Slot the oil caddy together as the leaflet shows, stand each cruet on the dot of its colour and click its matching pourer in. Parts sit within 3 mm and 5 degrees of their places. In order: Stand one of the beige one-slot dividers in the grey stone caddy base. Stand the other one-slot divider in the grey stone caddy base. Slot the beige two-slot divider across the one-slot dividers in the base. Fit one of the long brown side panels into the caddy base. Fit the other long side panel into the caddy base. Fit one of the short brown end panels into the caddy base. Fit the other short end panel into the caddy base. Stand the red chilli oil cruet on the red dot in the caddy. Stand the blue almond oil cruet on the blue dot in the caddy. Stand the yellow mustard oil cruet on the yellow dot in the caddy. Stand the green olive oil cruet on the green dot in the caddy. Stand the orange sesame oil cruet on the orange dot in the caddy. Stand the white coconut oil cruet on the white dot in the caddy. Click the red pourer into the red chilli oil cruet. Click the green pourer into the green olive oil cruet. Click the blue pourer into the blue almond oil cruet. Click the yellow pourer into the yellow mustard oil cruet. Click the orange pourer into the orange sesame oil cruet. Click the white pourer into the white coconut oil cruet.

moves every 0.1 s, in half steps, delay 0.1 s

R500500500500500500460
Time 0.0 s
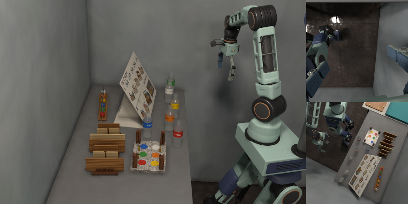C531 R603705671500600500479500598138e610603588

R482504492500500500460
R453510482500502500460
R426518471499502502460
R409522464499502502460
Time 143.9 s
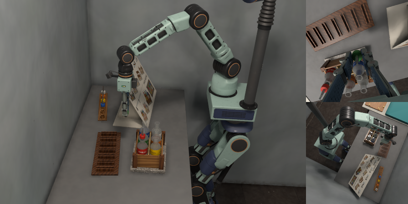C531 R478724604500600500510500600024e552618632

R576480424499472497500
R570486428501474498500
R557502442500476500500
R542516457500480500500
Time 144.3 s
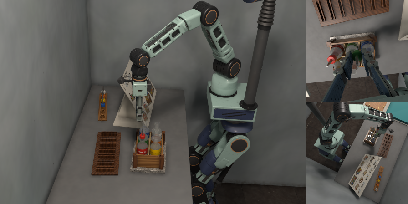C531 R493720588500600500490500599024e561613630

R520520478499488497500
R505516493
R500508500498500499500
hold
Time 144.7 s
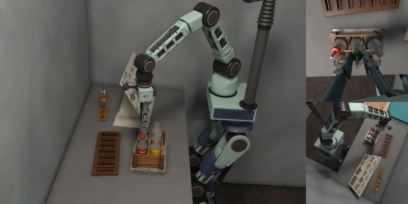C531 R497724584501600500482500598024e562614628

hold
hold
R497512501
R496524500
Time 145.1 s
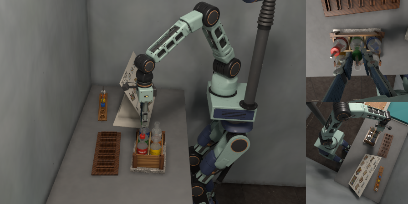C531 R497724584501600500482500598024e562614628

R497528501
R500528500
R500526500
R500524500
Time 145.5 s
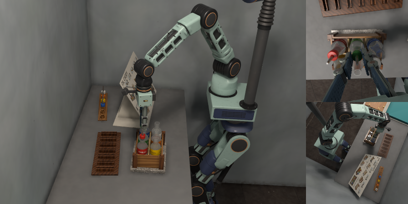C531 R497730584501600500482500598024e560615627

R500514500
hold
hold
R500494500
R500480500
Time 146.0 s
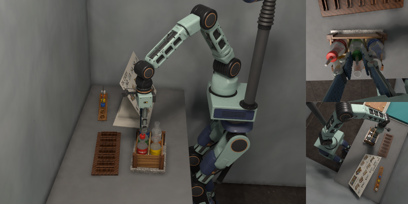C531 R497731584501600500482500598024e559616626

R500478500
hold
hold
hold
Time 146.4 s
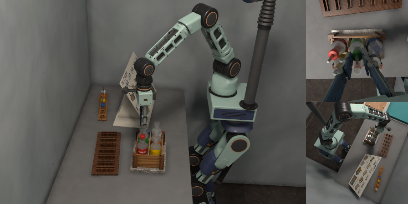C531 R497728584501600500482500598024e560615627

R500508500
R500516500
R500516500
R500510500
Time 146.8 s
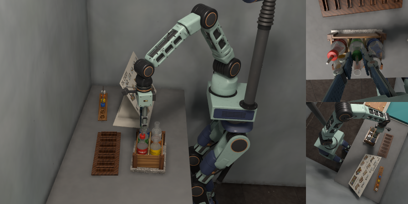C531 R497730584501600500482500598024e559616627

hold
hold
R500502500500500500522
hold
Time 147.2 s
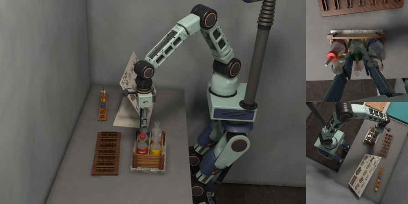C531 R497731584501600500482500598024e559616626

hold
hold
R500496500
R500482500
